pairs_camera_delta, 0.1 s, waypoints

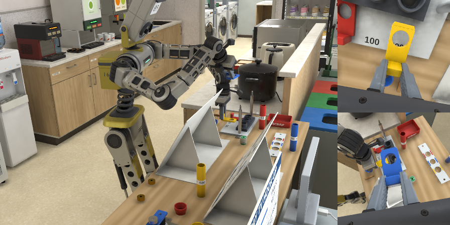R 268 -168 1627, 42 51 75, 79 20 -58, 23. L 283 18 1916, 4 93 37, -44 35 -83, 23. Base. Camera 804, -4 -93 -37

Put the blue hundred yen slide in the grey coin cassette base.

R: position x=+1 y=+0 z=+0 grip=-22 | L: position x=+5 y=+28 z=+6 rotation rx=+0.1 ry=+0.0 rz=+0.1 grip=-23 | base forward=+0 left=+0 turn_left=+0.0
